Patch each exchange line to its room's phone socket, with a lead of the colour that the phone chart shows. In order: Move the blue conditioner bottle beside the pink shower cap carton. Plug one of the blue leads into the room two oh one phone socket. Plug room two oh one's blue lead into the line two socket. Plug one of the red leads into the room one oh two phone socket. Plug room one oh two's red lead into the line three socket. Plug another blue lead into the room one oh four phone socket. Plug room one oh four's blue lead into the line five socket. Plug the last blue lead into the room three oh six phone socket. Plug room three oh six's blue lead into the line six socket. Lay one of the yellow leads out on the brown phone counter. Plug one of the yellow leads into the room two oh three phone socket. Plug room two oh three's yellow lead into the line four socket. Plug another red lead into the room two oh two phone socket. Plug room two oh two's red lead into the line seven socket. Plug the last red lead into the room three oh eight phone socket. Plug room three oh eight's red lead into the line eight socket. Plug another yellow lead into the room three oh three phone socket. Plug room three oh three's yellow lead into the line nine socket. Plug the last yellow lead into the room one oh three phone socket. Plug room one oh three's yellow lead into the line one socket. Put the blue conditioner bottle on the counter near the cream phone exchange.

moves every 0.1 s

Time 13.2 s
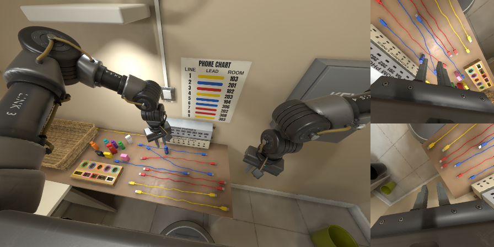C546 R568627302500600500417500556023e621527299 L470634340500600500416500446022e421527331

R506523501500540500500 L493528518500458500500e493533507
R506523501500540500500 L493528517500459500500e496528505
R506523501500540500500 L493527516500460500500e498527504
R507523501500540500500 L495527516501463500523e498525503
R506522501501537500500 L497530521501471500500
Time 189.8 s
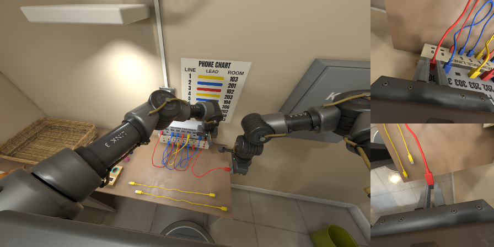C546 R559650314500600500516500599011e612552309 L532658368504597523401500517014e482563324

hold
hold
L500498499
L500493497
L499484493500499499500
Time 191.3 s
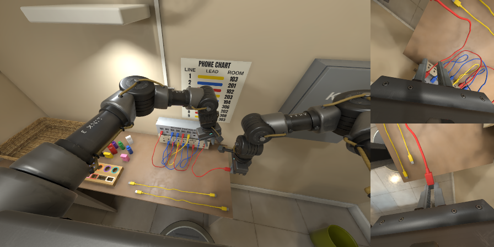C546 R559650314500600500516500599011e612552309 L534639345519598499405519475025e463555333

L506497482488484492500
L507497482488485492500
L507497483489485492500
L506497482489485493500
L506497483489485492500
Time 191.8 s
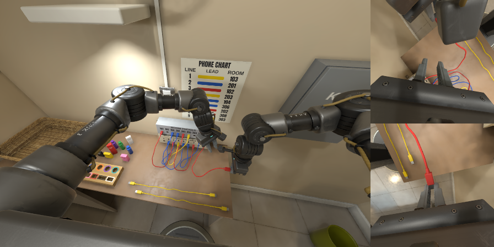C546 R559650314500600500516500599011e612552309 L537638336534593488418523447025e454563334

L506497483489485492500e480517501
L506497483489485492500
L507496483489485492500
L507496483489485492500
L507496484489485493500
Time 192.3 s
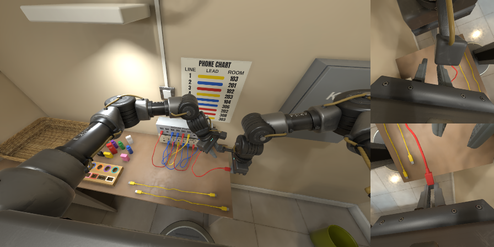C546 R559649314500600500516500599011e612552309 L540636329549586483436521426025e445573334

L507496484489485492500
L507496484489485492500
L506497484489485492500
L506497484489485492500
L508503486489485493500
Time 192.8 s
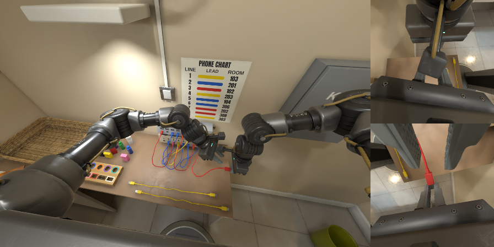C546 R559649314500600500516500599011e612552309 L544634321564575482461512409025e437585331

L511509488490485493500
L515520492491487493500
L516527496493490494500
L515528498496494497500
L512523498
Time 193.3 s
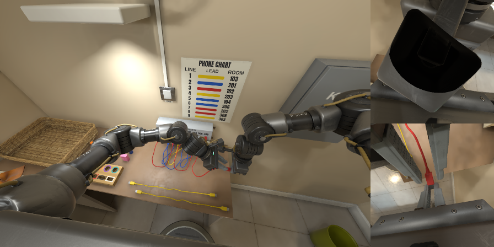C546 R559649314500600500516500599011e612552309 L551644316575565487483500401025e436601323

L509515498
L505511498
hold
hold
hold
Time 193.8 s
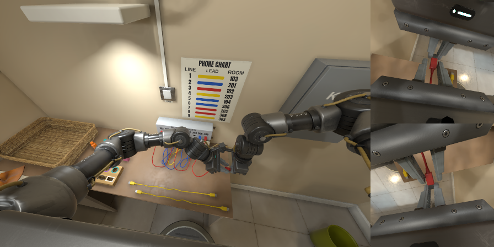C546 R559649314500600500516500599011e612552309 L553648316575564488484500401025e438604322

L500500500500500500475
hold
hold
hold
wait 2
R500500499500500500516
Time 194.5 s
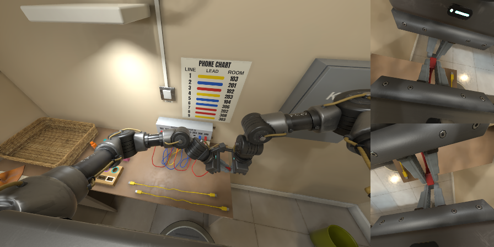C546 R559649315500600500517499599011e612552309 L553648315575564487483500401014e439604322

hold
hold
hold
hold
hold
R502497499 L496500501
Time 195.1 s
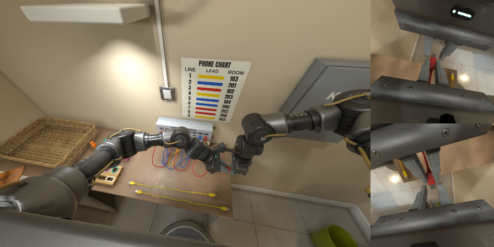C546 R559649314500600500517500599027e612552309 L553648316576564488484500401014e438604322

R507493498 L488500503500499500500e488497502
R514488497 L481500509500495500500
R521485496 L477499517500489500500
R526484495 L478499524500483500500
R529484495 L480500526500481500500
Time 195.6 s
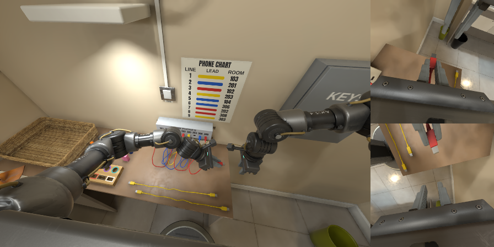C546 R567643313500600501517499599027e620548304 L545648322576564498497500400014e429604321

R528487495 L481501526500480500500
R522490496 L481500527500480499500
R514494497499500500500 L480500527500479500500
L480500527500479500500
R501499501 L479500527500479500500
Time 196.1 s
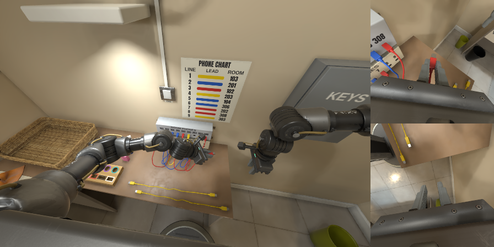C546 R576639311500600500517500599027e629544297 L535648335573564524532500405014e420608317

L479501527500480500500e489504495
L479500527501480500500e491502496
L480500526501480500500
L480500525500480500500
L479500526500480500500
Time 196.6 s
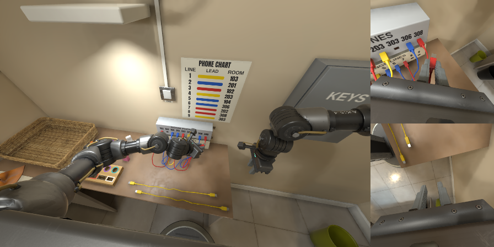C546 R576639311500600500517500599027e629544297 L523649350559564549565500424014e416610314

L478501526500479500500
L479503525500479500500
L483510521500480500500
L489521516500480500500e510506498
L494534510500480500500e516504500
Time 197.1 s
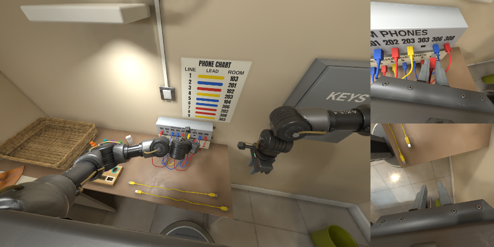C546 R576639311500600500517500599027e629544297 L515654360538565566587499451014e417613312

L499541506501481500500e524503503
L502545503501482501500e531504502
L505544502501484500500e536507500
L510539502500486500500e538509496
L514535501500490500500
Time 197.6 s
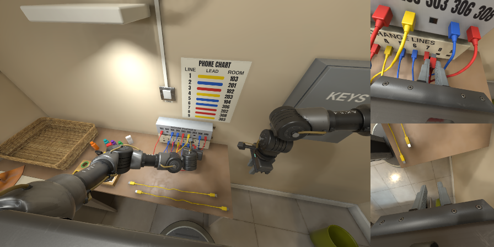C546 R576639311500600500517500599027e629544297 L517674362519564574597500475014e432616312

L516528500500493500500
L514523499500495500500
L509515499
L504507499
hold
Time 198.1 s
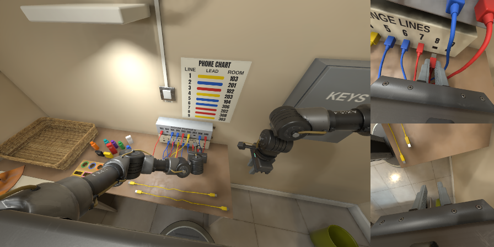C546 R576639311500600500517500599027e629544297 L522683362513564576599500483014e444620308

L500501500
L500501500500499500500
hold
L501500500
hold
L500500501
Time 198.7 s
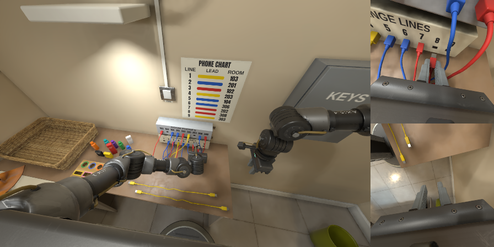C546 R576639311500600500517500599027e629544297 L522684362513564576599500484014e444620308

L501500505
L502500510499501501500
L503500513
L502500514
L502500513
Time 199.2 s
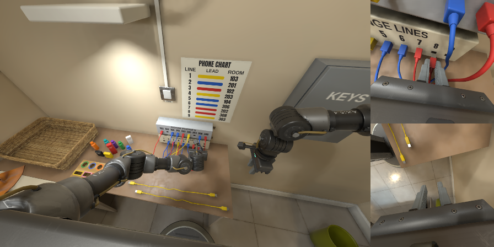C546 R576639311500600500517500599027e629544297 L523684366513565575599500483014e446620308

L502500513
L503500513
L503501515
L503501517
L503501518
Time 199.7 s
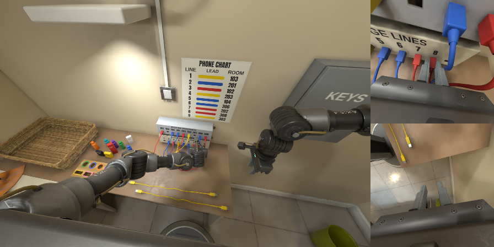C546 R576639312500600500517500599027e629544298 L524683371513565575599500483014e449620309

hold
hold
L502500510
L501501506
L500501502
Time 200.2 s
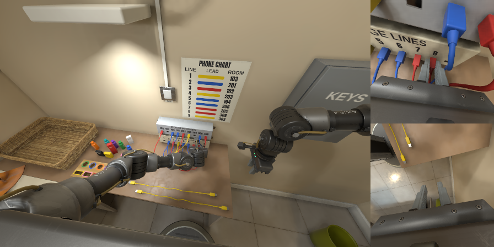C546 R576639312500600500517500599027e629544298 L524683371512565575599501483014e448620309

L500500499
L500500498
hold
hold
L500500498500500500510
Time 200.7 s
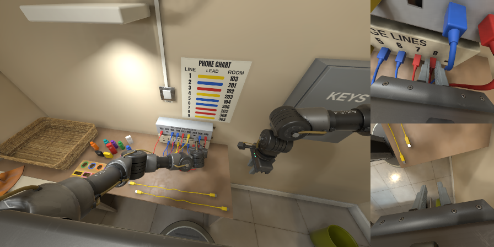C546 R576639311500600500517500599027e629544297 L524683370513565575599500483014e447620308

hold
hold
hold
L499499499
L499495494e495497504
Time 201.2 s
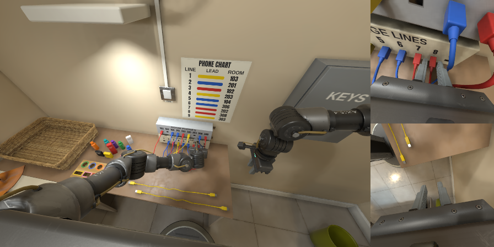C546 R576639312500600500517500599027e629544297 L524683370513565575599500483024e447620308

L499488488500502500500
L499477483501508499500
R499500499500500500496 L499470482501513499500
R498500499 L500468485502517499500
R496501498 L502471489502520499500
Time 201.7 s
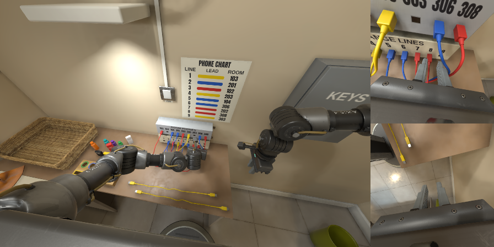C546 R576639311500600500517500599023e629544297 L523672362525563573595500468024e436616312

R495503498 L503472491502521498500e468483511
R493504497 L503472490502521498500
R491505496 L503471490502521498500
R488507494500499500500 L501472489502521499500
R485509492 L500472488502521499500
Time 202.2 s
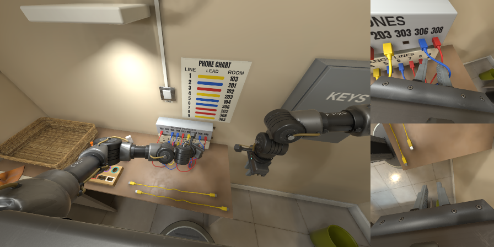C546 R573641310500600500517500599023e625547300 L524660358548560564580499440023e421608317

R483510491 L497474486501520500500
R482510491 L488478483500520503500e474472511
R481510491500499500500 L477483480498519507500
R481510491 L464492478497516512500
R481510490 L454499477496513515500
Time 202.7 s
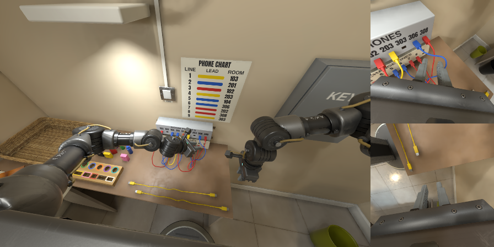C546 R563647305500600500515500599023e617551306 L516649349562566543553504416024e407595321

R481510491501499500500 L449505479495510517500
R482511492e480507512 L448507480495510518500e480466506
R482512492 L447508480495510519500
R483512492 L446507480495510519500
R483513491 L446506480495509519500
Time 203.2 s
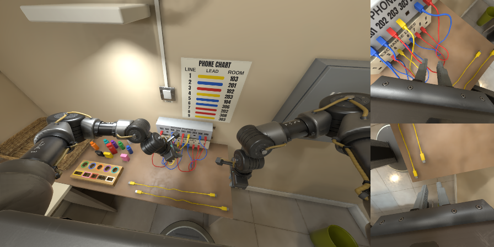C546 R554652301500600500514500599023e607556312 L491652338546584527535510407024e397580323

R484515491500499500500 L445506480496509519500
R486516493 L446506480496509518500
R487518494 L446506479495510518500
R489520496 L446506480495510519500e492480501
R491521496 L447505481495509519500
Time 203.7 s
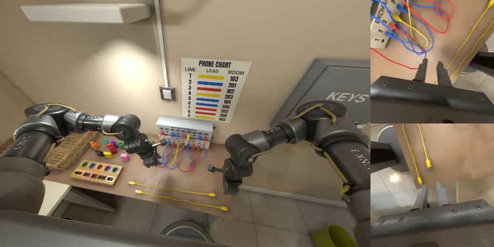C546 R547661298501600500513500599023e599565315 L464654328522596514515511402024e390571322

R494522497 L446505481496509519500
R495522497500499501500 L446504480496509518500e498477502
R497522498 L445505479496510518500e502471505
R498521499500500500500 L446506481495510518500e504479504
R500519500 L449517482495509518500e502501502
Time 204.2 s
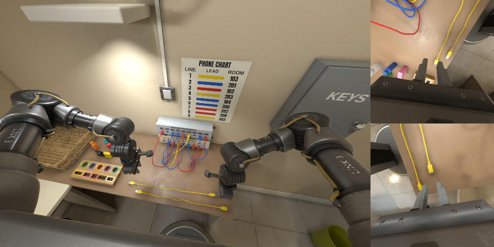C546 R545672297500600500513500599023e597575313 L437657318494600506496506400024e389560323

R499516500 L455529484496508516500
R500514500 L468543489498506511500
R500510500 L483547494499503506500
R500507500 L494540498
R500504499 L499526499
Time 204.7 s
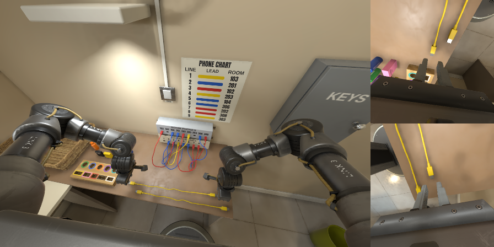C546 R545678297500600500513500599023e597580312 L423675312477597503488500401024e390573321

L501512500
hold
hold
R500501501 L500501500
R500506501 L500506500
